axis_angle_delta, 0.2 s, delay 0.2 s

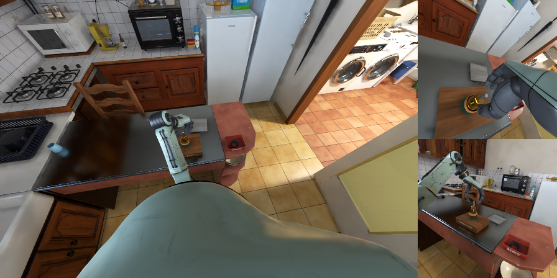R 641 22 188, 1 0 -100, 75 -66 0, 56, tips 19 19 148, 27 94 150, 5 95 150, -16 91 146. Camera 100 -17 853, 55 -13 -82, -23 -97 0

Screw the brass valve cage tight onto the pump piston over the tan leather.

position: 0.0 -2.6 5.4; rotation: 0.01 0.05 1.00 8.1; gripper: 7.1; thumb: 0.1 -0.8 0.1; index: 0.0 0.8 0.0; middle: 0.0 0.8 0.0; ring: 0.0 1.0 0.0
